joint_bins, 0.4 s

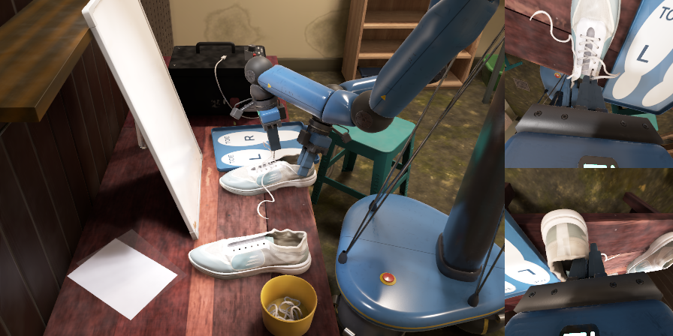R joints -39 -5 95 10 -64 3, 383 72 58, 24 38 -89, -58 79 19, 9. L joints -20 19 80 3 -112 -133, 467 60 122, -24 4 -97, 42 -89 -14, 1. Torso joints 497. Base. Camera 239 1090 825, 22 -77 -60, -96 -28 1

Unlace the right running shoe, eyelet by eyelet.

128 128 128 128 128 128 0 141 97 213 148 128 132 0 128 128 128 128
